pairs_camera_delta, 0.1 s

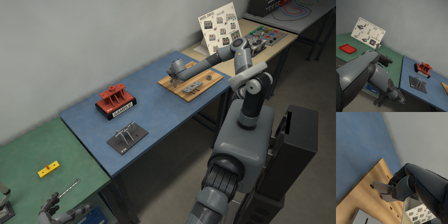R 54 -233 1478, 40 36 84, -69 -49 53, 0, tips 17 38 122, 24 54 124, 6 54 124, -13 41 60. L -295 276 659, 29 -23 93, 96 9 -28, 96, tips 17 13 122, 29 -106 123, 6 -107 125, -18 -107 121. Base. Camera 954, -4 -71 -70

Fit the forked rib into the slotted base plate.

R: position x=-1 y=-9 z=-10 rotation rx=+0.1 ry=+0.1 rz=+0.0 grip=+1 thumb thumb_x=+5 thumb_y=+35 thumb_z=-19 index index_x=-2 index_y=-20 index_z=-10 middle middle_x=+0 middle_y=-18 middle_z=-11 ring ring_x=+0 ring_y=+0 ring_z=-2 | L: position x=+0 y=+1 z=+0 | base forward=+0 left=+0 turn_left=+0.0
